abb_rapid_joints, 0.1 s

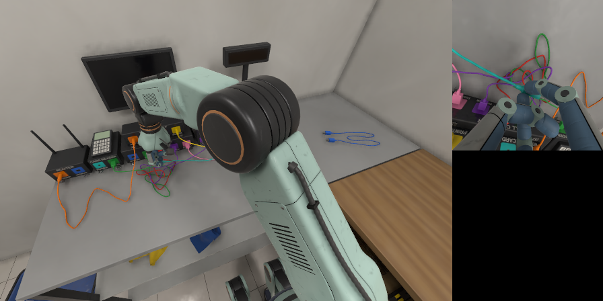R joints -25 30 72 0 66 -62, 517 262 116, 0 10 -100, 7 99 10, 16, tips 0 28 102, 10 -2 144, -10 -2 143. Torso joints 153. Base. Head -21 47. Camera 57 182 603, 64 -24 -73, -35 -94 0
MoveAbsJ [-24.9,29.7,72.1,0.5,65.8,-61.7], vmax, fine, tool0;
g_MoveTo 16.0;
Set_thumb [0.0,28.4,102.2];
Set_index [9.6,-1.7,143.6];
Set_middle [-9.7,-2.0,143.4];
Set_torso [153.1];
Set_base [0.0,0.0,0.0];
Set_head [-20.6,47.0];

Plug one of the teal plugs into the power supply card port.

MoveAbsJ [-28.6,35.4,62.0,-0.1,69.9,-57.8], vmax, fine, tool0;
g_MoveTo 20.8;
Set_thumb [0.0,28.6,102.0];
Set_index [-13.0,-4.4,130.3];
Set_middle [12.4,-3.9,130.3];
